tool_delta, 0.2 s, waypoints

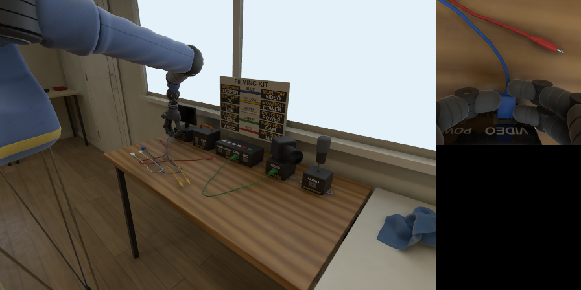R -286 505 1392, -9 100 5, -73 -10 67, 10, tips 0 -20 159, 15 8 161, -15 17 161. Base. Camera 540, 0 38 92, 100 1 0

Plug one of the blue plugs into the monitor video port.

R490501500500500500490t500517490i500486491m500486493 B500500499
